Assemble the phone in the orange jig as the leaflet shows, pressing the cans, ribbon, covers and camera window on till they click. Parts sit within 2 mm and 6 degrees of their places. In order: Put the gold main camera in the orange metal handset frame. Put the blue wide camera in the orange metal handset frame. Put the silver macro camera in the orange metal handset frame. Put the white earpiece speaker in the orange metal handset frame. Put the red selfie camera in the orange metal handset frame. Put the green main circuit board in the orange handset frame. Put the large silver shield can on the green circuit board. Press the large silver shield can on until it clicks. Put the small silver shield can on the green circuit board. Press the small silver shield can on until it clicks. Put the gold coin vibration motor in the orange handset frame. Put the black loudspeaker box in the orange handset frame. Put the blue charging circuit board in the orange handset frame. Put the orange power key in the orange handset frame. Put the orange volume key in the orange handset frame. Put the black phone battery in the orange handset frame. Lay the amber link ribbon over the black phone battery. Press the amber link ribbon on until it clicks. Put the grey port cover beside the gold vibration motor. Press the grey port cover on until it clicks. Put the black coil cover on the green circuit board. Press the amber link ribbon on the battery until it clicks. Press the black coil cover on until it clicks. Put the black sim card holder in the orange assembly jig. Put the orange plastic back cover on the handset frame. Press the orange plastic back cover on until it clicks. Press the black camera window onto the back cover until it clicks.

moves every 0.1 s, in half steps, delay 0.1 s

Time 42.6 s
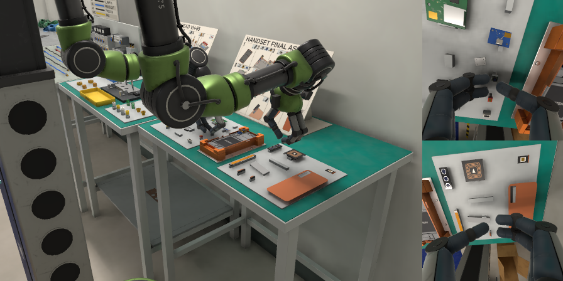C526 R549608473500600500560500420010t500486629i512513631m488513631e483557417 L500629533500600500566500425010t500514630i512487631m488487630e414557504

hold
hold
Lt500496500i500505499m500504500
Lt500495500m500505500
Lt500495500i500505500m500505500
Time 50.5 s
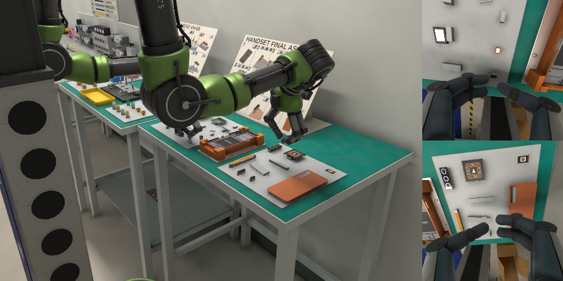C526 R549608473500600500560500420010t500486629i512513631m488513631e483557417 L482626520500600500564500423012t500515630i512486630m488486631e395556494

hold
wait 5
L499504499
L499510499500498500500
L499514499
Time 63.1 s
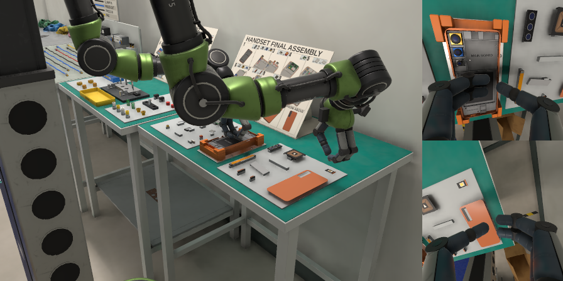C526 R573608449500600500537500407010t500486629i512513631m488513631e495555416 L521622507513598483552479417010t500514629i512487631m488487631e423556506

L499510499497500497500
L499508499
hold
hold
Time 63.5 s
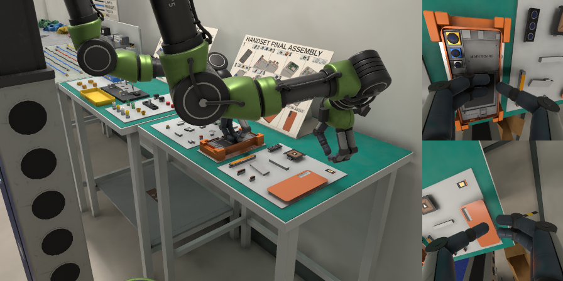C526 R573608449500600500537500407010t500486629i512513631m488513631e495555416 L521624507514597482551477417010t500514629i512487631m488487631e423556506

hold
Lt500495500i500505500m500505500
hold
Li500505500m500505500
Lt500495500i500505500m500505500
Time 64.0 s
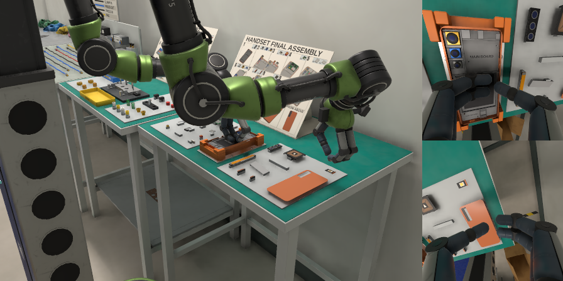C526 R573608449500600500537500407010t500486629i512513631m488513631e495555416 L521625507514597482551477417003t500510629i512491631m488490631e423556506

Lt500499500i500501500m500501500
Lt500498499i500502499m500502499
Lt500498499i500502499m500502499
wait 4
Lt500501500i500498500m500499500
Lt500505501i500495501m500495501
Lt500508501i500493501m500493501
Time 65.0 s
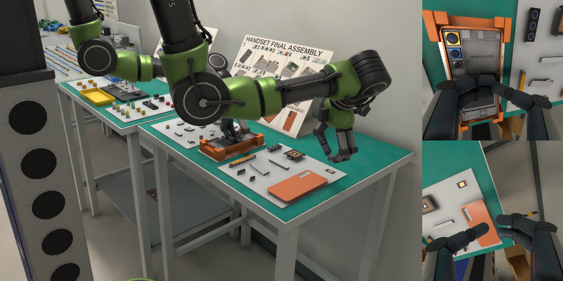C526 R573608449500600500537500407010t500486629i512513631m488513631e495555416 L521625507514597482551477417000t500506629i512495630m488495630e423556506

Li500494501
Li500496500m500496500
Li500497500
hold
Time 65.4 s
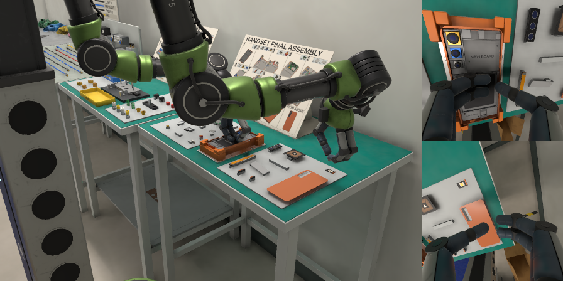C526 R573608449500600500537500407010t500486629i512513631m488513631e495555416 L521625507514597482551477417008t500513629i512488631m488488631e423556506

Lt500502501
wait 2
L499496499
L499490499
L497486500
L496482502t500504500i500496500m500495500
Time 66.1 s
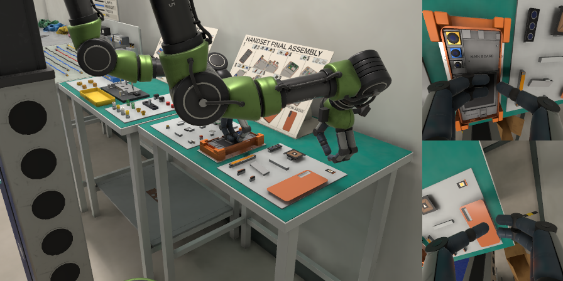C526 R573608449500600500537500407010t500486629i512513631m488513631e495555416 L521624507514597482551477417011t500515630i512487631m488487631e423556506

L488474508501500501500t500507500i500493500m500492500
L478468515506500503500t500503500i500497500m500496500
L459468528509500505500t500509500i500491500m500490500
L441474536512500508500t500503500i500496500m500496500
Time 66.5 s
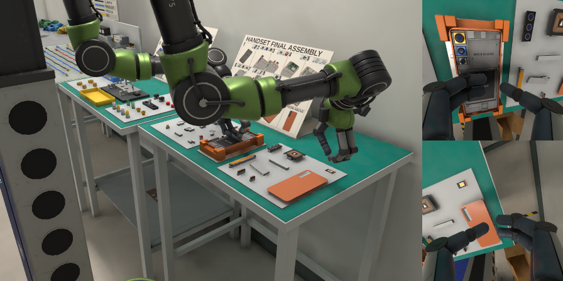C526 R573608449500600500537500407010t500486629i512513631m488513631e495555416 L519620508514598483552478417021t500520630i512482631m488482631e421557505

L429484544515500511500t500511500i500489500m500489500
L422492548516500512500t500503500i500497500m500497500
L421498550516500512500t500510502i500490502m500490502
L421500550515500513500t500503501i500497500m500497500
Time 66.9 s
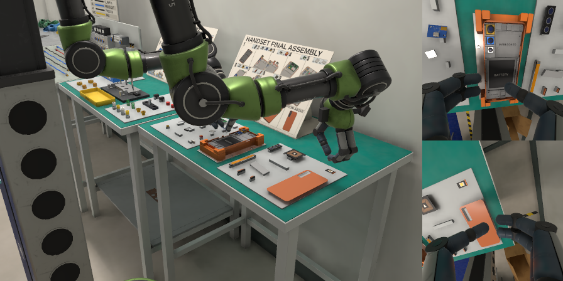C526 R573608449500600500537500407010t500486629i512513631m488513631e495555416 L509617515509599491552487416038t500528630i512474631m488473631e415557503

L421500550515500513500t500510507i500489507m500490507
L419498548518500513500t500507506i500495503m500495503
L419500548518500513500t500511512i500488513m500488513
L421500550518500513500t500504504i500495505m500495505
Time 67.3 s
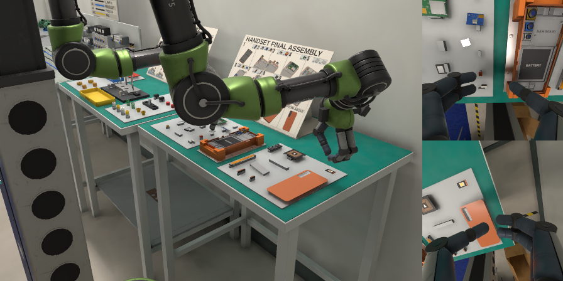C526 R573608449500600500537500407010t500486629i512513631m488513631e495555416 L495617524502600499553499415055t500537636i512465636m488465636e408558500

L422506548516500512500t500508507i500489509m500489509
L426512547516500512500t500504504i500496504m500497504
L440518537513500509500t500511504i500489504m500489504
L456520528509500508500t500517501i500485501m500485501
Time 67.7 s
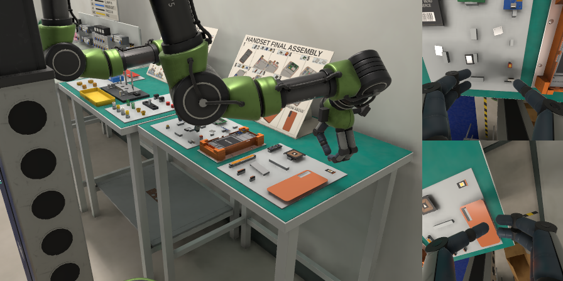C526 R573608449500600500537500407010t500486629i512513631m488513631e495555416 L482618533495599509553510416075t500546644i512454646m488454646e402557497

L473514516t500521500i500482500m500482500
L488506508503500503500t500519501i500480500m500480500
hold
Lt500508500i500491500m500491500
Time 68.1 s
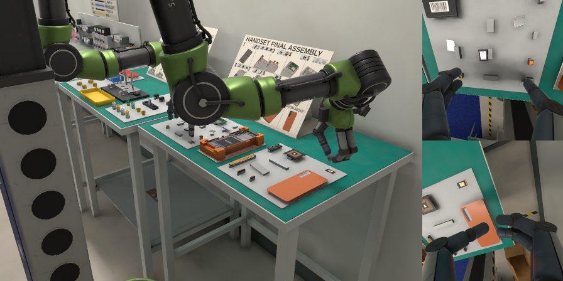C526 R573608449500600500537500407010t500486629i512513631m488513631e495555416 L477621536492599513552515416115t500567646i512435647m488435647e401557495

L499500499t500504499
hold
hold
hold
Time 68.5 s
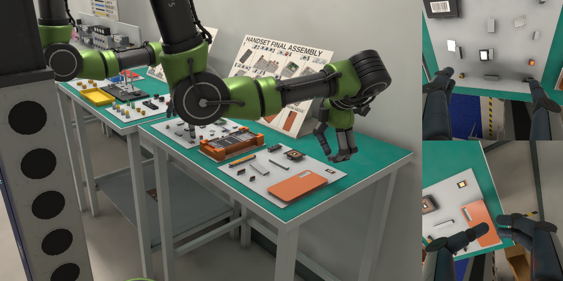C526 R573608449500600500537500407010t500486629i512513631m488513631e495555416 L477621536492599513552516416126t500575646i512426647m488426647e401557495

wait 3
L499504499
L499510499
L499512499
L497512500
hold
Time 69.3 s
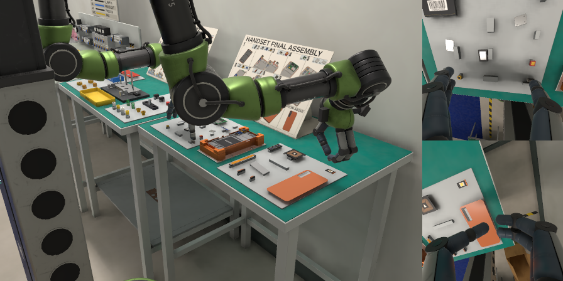C526 R573608449500600500537500407010t500486629i512513631m488513631e495555416 L477622536492599513552516416126t500575646i512426647m488426647e401557495

hold
hold
L497500500
L495500503
L493500507
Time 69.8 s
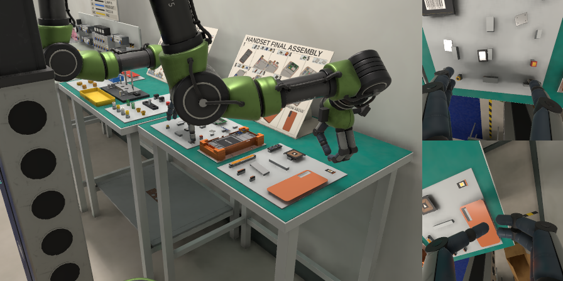C526 R573608449500600500537500407010t500486629i512513631m488513631e495555416 L477623536492599513552515416126t500575645i512426647m488426647e401557495

L489500512
L488500513t500499500
L487500515
L487500515
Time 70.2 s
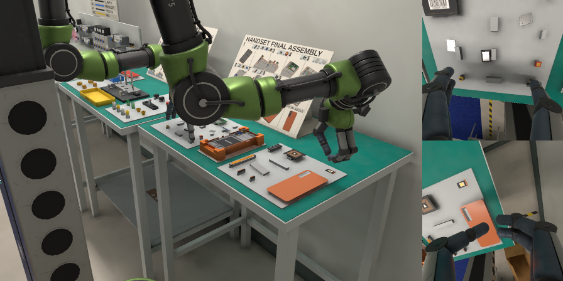C526 R573608449500600500537500407010t500486629i512513631m488513631e495555416 L475623538492599513552515416126t500576645i512426647m488426647e401557495

L485500516
L487500515
L487500515
L489500512
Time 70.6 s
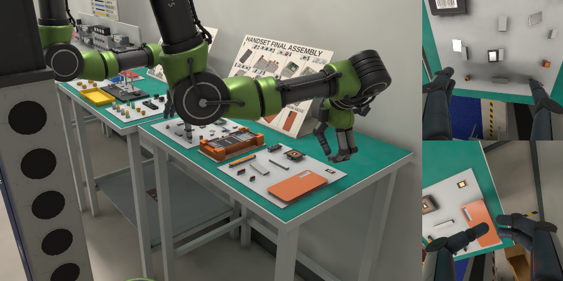C526 R573608449500600500537500407010t500486629i512513631m488513631e495555416 L473623541492599513552515416126t500575645i512426647m488426647e401557495

hold
L495500503t500499501
hold
hold
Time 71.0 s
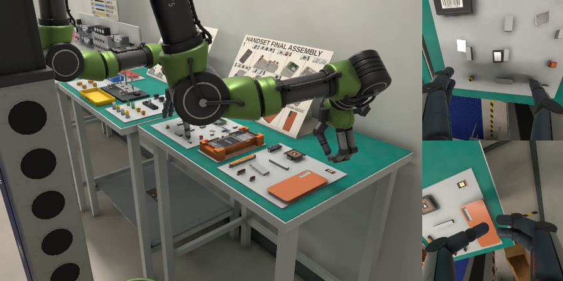C526 R573608449500600500537500407010t500486629i512513631m488513631e495555416 L472623542492599513552515416126t500575645i512426647m488426647e401557495

hold
hold
L496500499
L494498497
L494498497
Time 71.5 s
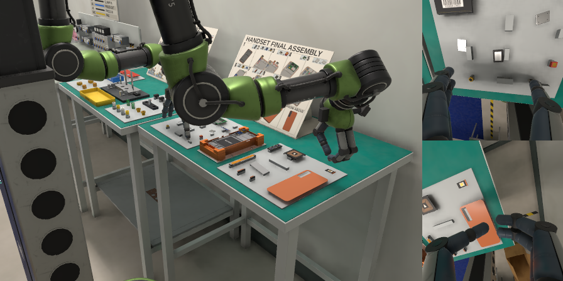C526 R573608449500600500537500407010t500486629i512513631m488513631e495555416 L472623542492599513552515416126t500576646i512426647m488426647e401557495

L494498497
L494500497t500498501
L494500497t500498500
L494500497t500499500
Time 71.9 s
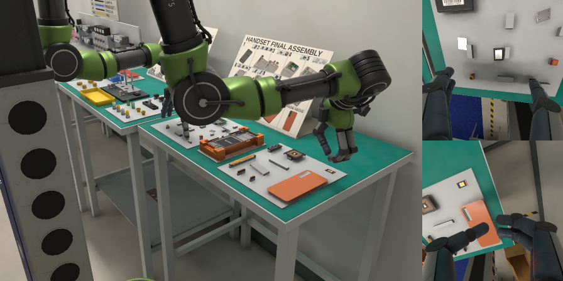C526 R573608449500600500537500407010t500486629i512513631m488513631e495555416 L471623542492599513552515416126t500575646i512426647m488426647e401557494

L494500497
L494500497
L494500497
L494498497
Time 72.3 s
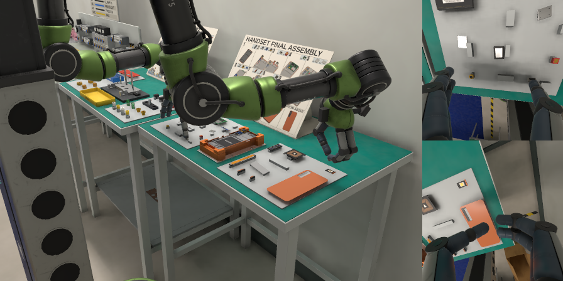C526 R573608449500600500537500407010t500486629i512513631m488513631e495555416 L471623541492599513552515416126t500574646i512426647m488426647e400557494

L496498496
L496496496t500501500
L497492497
L497488497
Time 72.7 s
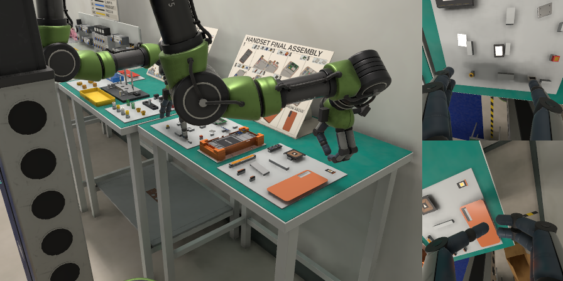C526 R573608449500600500537500407010t500486629i512513631m488513631e495555416 L470623541492599513552516416126t500575646i512426647m488426647e400557493

L498484496
L498482493
hold
L498492496
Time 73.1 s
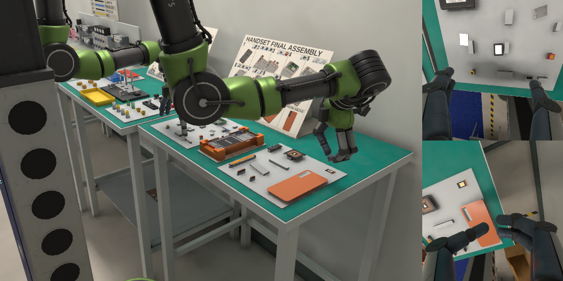C526 R573608449500600500537500407010t500486629i512513631m488513631e495555416 L470620540492599513552516416126t500575646i512426647m488426647e399557493

hold
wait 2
L499504501
L499508504
L497516506
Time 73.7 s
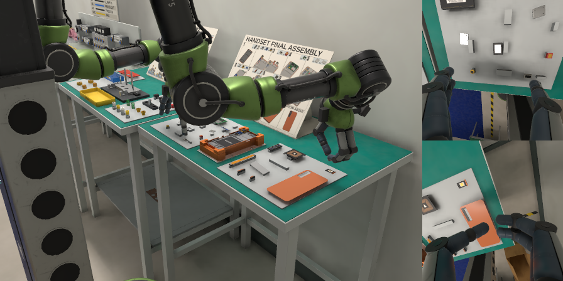C526 R573608449500600500537500407010t500486629i512513631m488513631e495555416 L470620540492599513552516416126t500575646i512426647m488426647e399557493

L497520506
L499520504
L499514504
L499508501
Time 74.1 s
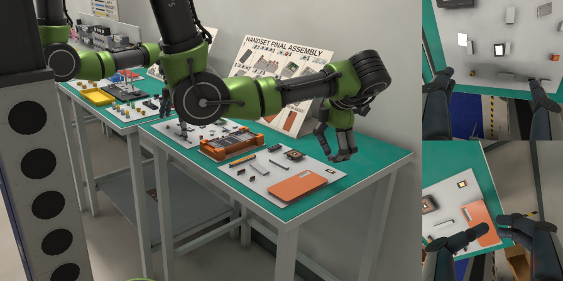C526 R573608449500600500537500407010t500486629i512513631m488513631e495555416 L470623541491599513552516416126t500575646i512426647m488426647e400557493

hold
hold
hold
L496500499
L494500497
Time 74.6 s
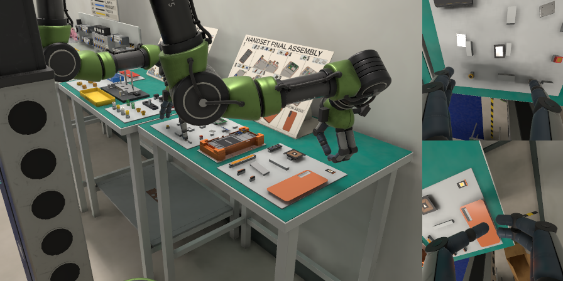C526 R573608449500600500537500407010t500486629i512513631m488513631e495555416 L470624541492599513552516416126t500575646i512426647m488426647e400557493

L491500495
L490500493
L488500492
L490500493
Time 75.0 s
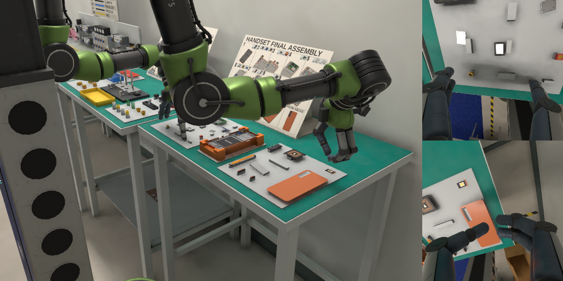C526 R573608449500600500537500407010t500486629i512513631m488513631e495555416 L469624541492599513552516416126t500575646i512426647m488426647e399557492

L493500493
L496498496t500499500
L497494497
L497488500
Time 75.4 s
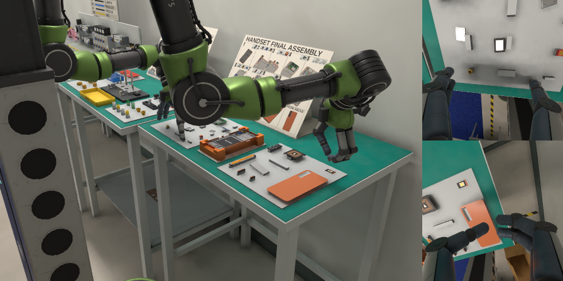C526 R573608449500600500537500407010t500486629i512513631m488513631e495555416 L468624540492599513552515416126t500575646i512426647m488426647e398557492

L497480500
L499474499t500501500
L507472490
L513474482
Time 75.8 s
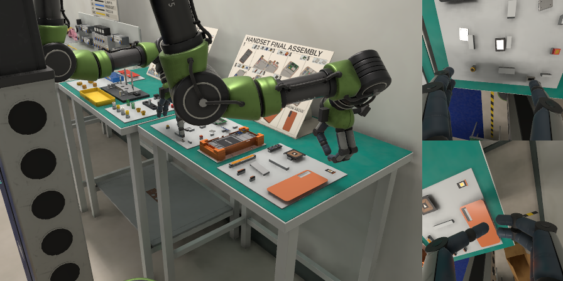C526 R573608449500600500537500407010t500486629i512513631m488513631e495555416 L468621540492599513552516416126t500575646i512426647m488426647e398556491

L510482482
hold
hold
hold
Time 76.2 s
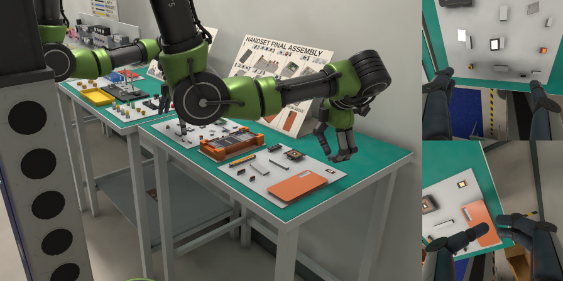C526 R573608449500600500537500407010t500486629i512513631m488513631e495555416 L470618537492599513552516416126t500575646i512426647m488426647e397556492

hold
L499500499t500491500i500508500m500508500
L500500497499498499500t500488500i500512500m500512500
L502502491t500489499m500510499
L504502487497496497500t500490499i500510499m500509499
L505504486496496496500t500489499i500510499m500510499
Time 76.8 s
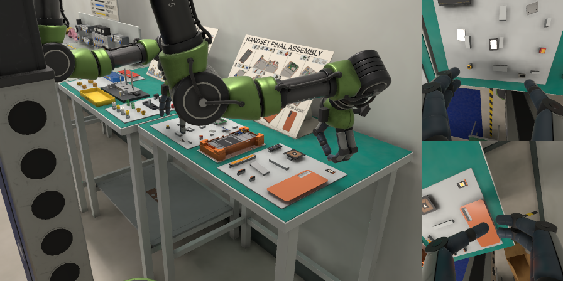C526 R573608449500600500537500407010t500486629i512513631m488513631e495555416 L470618537492599513553515416110t500564646i512437647m488437647e397556492

L505504483496496496500t500488500i500511500m500511500
L505504483496496496500t500488500i500512500m500512500
L506504481496494496500t500487496i500512497m500512497
L506504481496494496500t500488491i500512493m500512493
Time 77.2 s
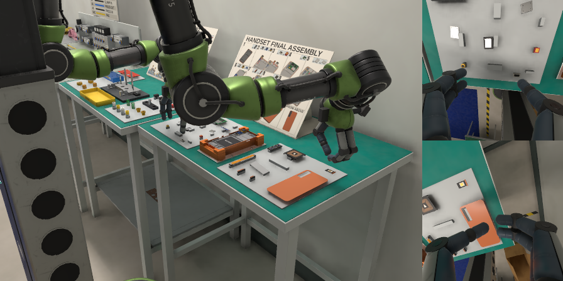C526 R573608449500600500537500407010t500486629i512513631m488513631e495555416 L471619534493599510555512417085t500551645i512449647m488449647e396556491

L506504481494494497500t500486485i500513487m500513487
L505504483494496497500t500488488i500512487m500512487
L506504484496496496500t500488493i500511491m500511491
L506504484496494496500t500489497i500510496m500510496
